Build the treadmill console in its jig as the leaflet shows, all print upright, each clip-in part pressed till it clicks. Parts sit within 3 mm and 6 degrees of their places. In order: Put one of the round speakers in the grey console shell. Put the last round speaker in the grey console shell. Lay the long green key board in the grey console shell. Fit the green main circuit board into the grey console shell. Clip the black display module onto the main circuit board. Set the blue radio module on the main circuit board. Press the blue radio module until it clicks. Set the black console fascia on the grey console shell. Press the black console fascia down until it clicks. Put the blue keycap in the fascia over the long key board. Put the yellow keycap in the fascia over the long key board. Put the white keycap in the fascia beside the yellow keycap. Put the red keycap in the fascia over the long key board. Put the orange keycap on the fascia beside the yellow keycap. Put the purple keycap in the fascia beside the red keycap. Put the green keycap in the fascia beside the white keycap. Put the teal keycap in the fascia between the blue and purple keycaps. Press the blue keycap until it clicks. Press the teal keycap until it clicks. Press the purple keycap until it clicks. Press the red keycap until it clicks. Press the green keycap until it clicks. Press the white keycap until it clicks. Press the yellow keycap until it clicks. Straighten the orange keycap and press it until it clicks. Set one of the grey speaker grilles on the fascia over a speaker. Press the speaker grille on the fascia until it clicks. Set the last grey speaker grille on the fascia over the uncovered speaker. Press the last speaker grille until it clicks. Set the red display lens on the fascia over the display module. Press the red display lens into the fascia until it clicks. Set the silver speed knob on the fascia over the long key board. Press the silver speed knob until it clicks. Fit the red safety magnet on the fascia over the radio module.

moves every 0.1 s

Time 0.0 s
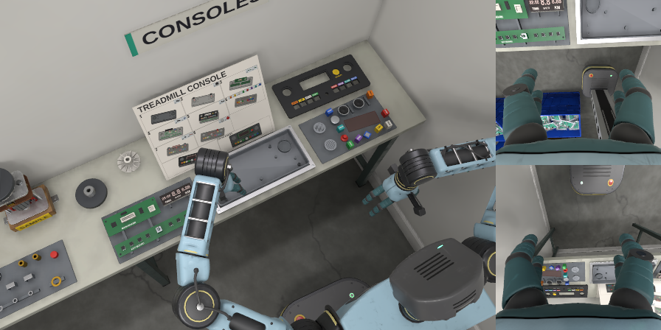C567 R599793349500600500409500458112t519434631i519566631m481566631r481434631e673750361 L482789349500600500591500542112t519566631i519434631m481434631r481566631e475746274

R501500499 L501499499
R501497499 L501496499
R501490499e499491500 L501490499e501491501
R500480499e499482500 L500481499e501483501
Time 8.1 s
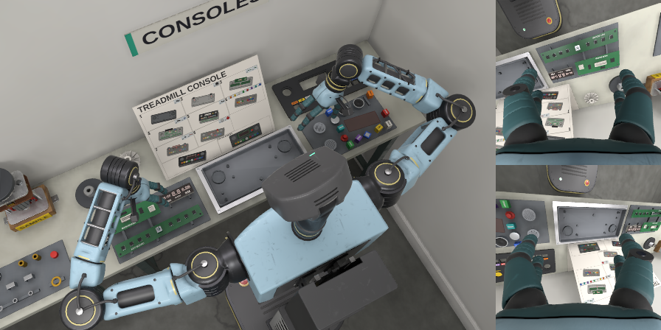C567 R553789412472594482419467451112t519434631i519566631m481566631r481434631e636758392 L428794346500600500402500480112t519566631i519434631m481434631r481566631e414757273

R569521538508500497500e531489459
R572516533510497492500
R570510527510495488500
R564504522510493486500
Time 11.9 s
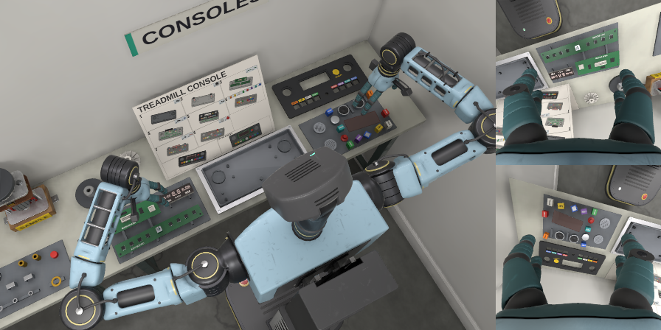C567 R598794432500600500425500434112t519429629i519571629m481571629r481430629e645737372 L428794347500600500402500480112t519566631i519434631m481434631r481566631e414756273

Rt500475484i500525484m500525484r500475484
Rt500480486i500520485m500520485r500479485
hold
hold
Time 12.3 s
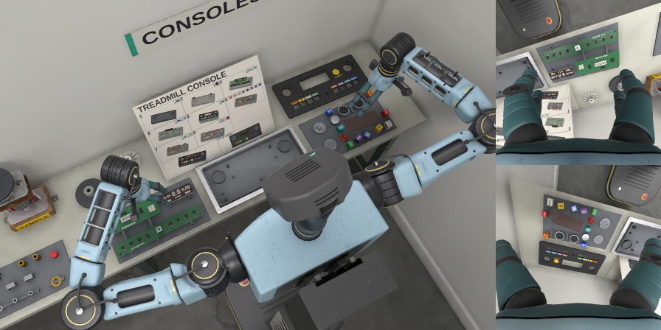C567 R598794432500600500425500434112t519406613i519593614m481593614r481407614e645737372 L428794347500600500402500480112t519566631i519434631m481434631r481566631e414756273

hold
R501501500500501499500t500501500i500499500m500499500r500501500
R501507504498509498500t500513508i500487508m500487508r500513508
R500514509497518497500t500513508i500487508
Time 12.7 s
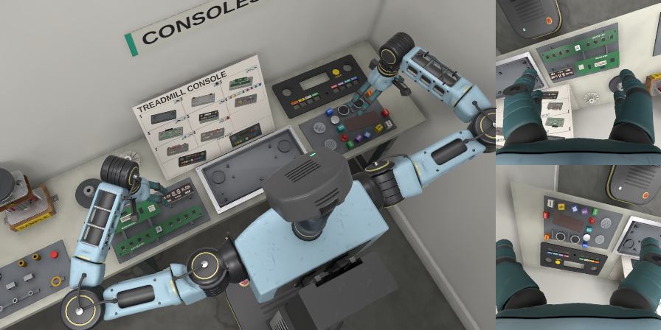C567 R598795433501600499421500438112t519412618i519586619m481588618r481411617e645738373 L428794346500600500402500480112t519566631i519434631m481434631r481566631e414756273

R500520513495526497500t500513508i500487508m500487508r500512507
R500523515495529497500t500512508i500489507m500488508r500512508
R501524515494530497500t500512508i500487508m500488508r500512508
R501524514494530497500t500512508i500488507m500488508r500512508e489567524
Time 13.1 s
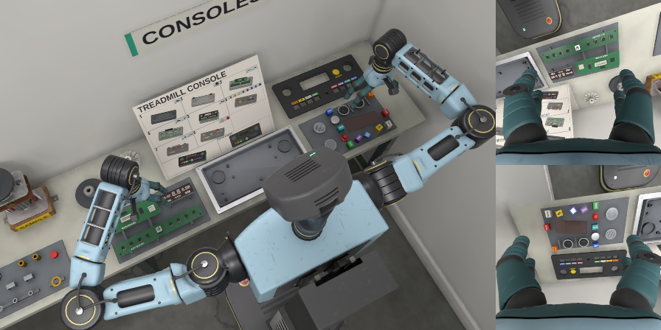C567 R598803438503600491405500468112t519427627i519572628m481574627r481425626e643751381 L428794347500600500402500480112t519566631i519434631m481434631r481566631e414756273

R501524514494530498500t500512505i500488505m500488506r500513506
R500524515494530498500t500513503i500489503m500487504r500513504
R500524515493529499500t500512501i500489501m500487502r500512502e484531514
R500523514493529500500t500512500i500488500m500487500r500513501e485521513
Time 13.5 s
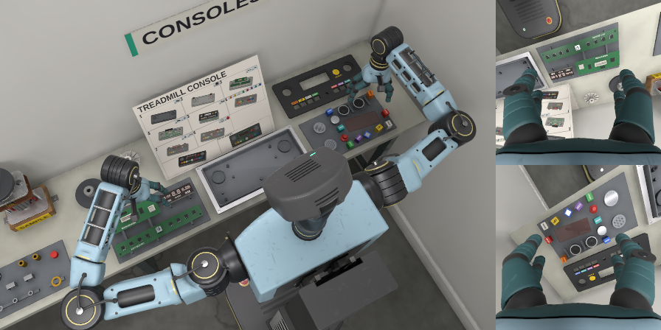C567 R598812443499598482400500504101t519442631i519559632m481560632r481439631e638769388 L428794347500600500402500480112t519566631i519434631m481434631r481566631e414756273

R500523515494529500500t500511500i500489500m500489500r500513501
R501523515494529501500t500511500i500489500m500489500r500512500
R501523515495530502500t500512500i500489500m500489500r500512500
R501523514495530502500t500511500i500489500m500489500r500511500
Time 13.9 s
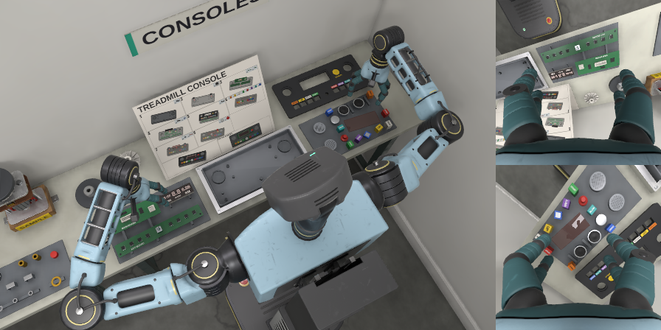C567 R598820449489596476408500540074t519456631i519546631m481547631r481453631e633775391 L428794347500600500402500480112t519566631i519434631m481434631r481566631e414756273

R501523514495530503500t500511500i500489500m500489500r500511500
R501525514495529503500t500510500i500489500m500489500r500512500
R501529514495528504500t500505500i500491500m500490500r500510500
R502535513496527504500t500504500i500495500m500495500r500505500
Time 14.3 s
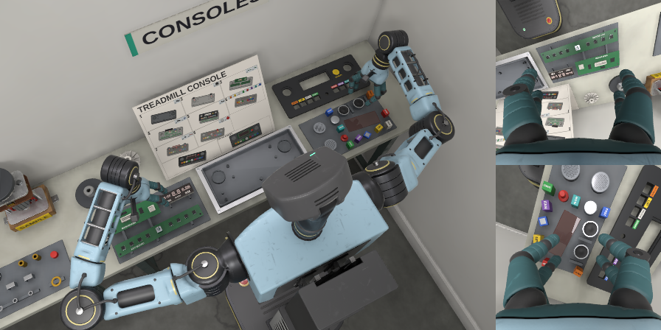C567 R598830454477594475428500569053t519466631i519535632m481535631r481465631e630780393 L428794347500600500402500480112t519566631i519434631m481434631r481566631e414756273

R502538509497520503500t500501500i500499500m500499500r500501500
R501538505499513502500t500507499i500492499m500493499r500508499
R500531502t500501500i500499500m500499500r500501500
R500522500i500499500m500498500r500501500
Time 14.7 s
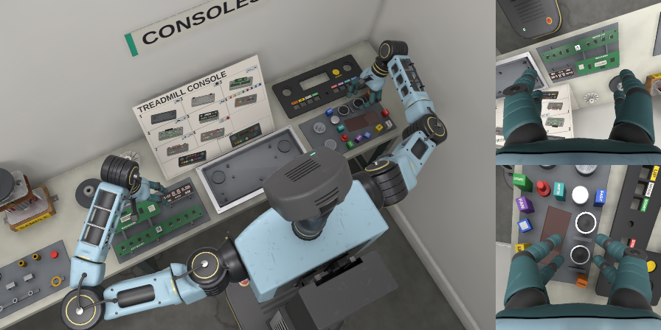C567 R598842456470593477439500579045t519470631i519531631m481532631r481469631e626785393 L428794347500600500402500480112t519566631i519434631m481434631r481566631e414756273

R500512499t500497500m500501500
hold
hold
hold
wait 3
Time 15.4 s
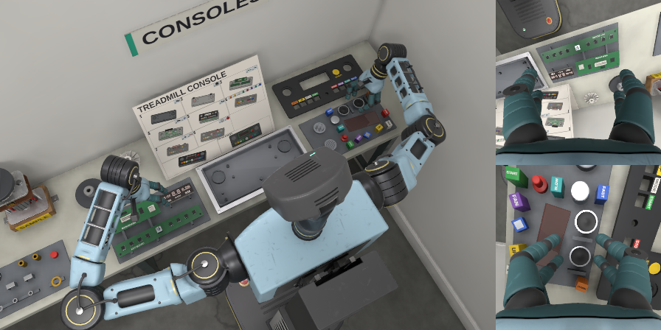C567 R598844456471593477439500579049t519467631i519532631m481533631r481468631e626786393 L428794347500600500402500480112t519566631i519434631m481434631r481566631e414756273

R498505500500501500500
R497512501
R497516501
R498515501
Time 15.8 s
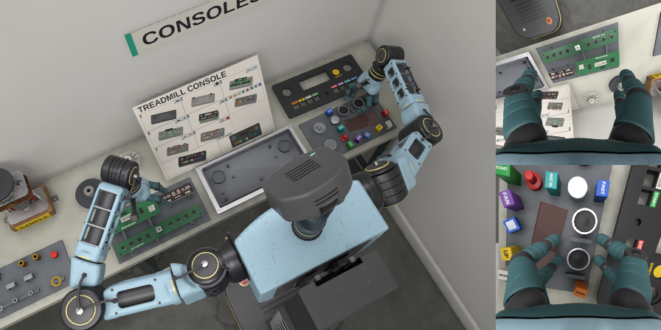C567 R598848457470593477440500580049t519467631i519532631m481533631r481468631e624787394 L428794347500600500402500480112t519566631i519434631m481434631r481566631e414756273

R499510500
Rt500505500i500495500m500495500r500505500
hold
Rt500505500i500494500m500495500r500505500
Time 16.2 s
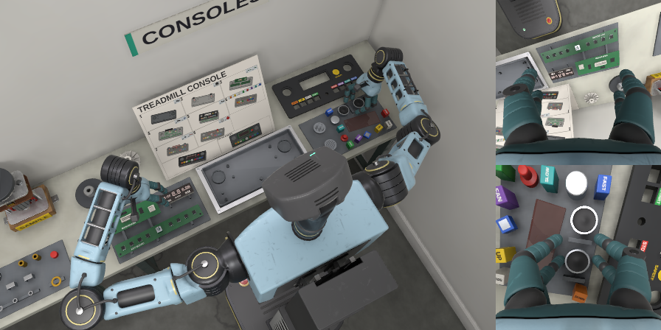C567 R597850457470593477440500580042t519471631i519529631m481529631r481471631e623788394 L428794347500600500402500480112t519566631i519434631m481434631r481566631e414756273

Rt500502500i500498500m500498500r500502500
Rt500509498i500486496m500486496r500514496
Rt500503500i500498500m500497500r500503500
Rt500509498i500485496m500485496r500515496
